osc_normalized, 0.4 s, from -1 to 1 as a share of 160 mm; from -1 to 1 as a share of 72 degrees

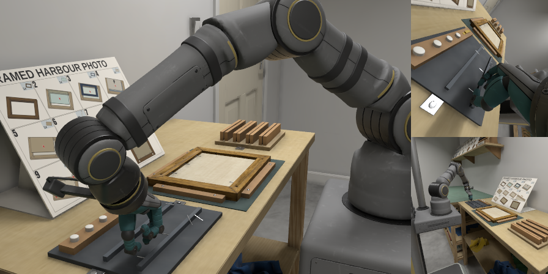R 393 269 25, 0 0 -100, -6 -100 0, 3, tips 15 28 90, 15 51 92, 6 36 62. Base. Camera 88 725 352, 39 -88 -27, -91 -40 0

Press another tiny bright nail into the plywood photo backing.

[0.001, -0.002, -0.014, 0.000, 0.000, 0.000, 0.91, 0.000, 0.000, 0.000, 0.000, 0.000, 0.000, 0.000, 0.000, 0.000, 0.000, 0.000, 0.000]
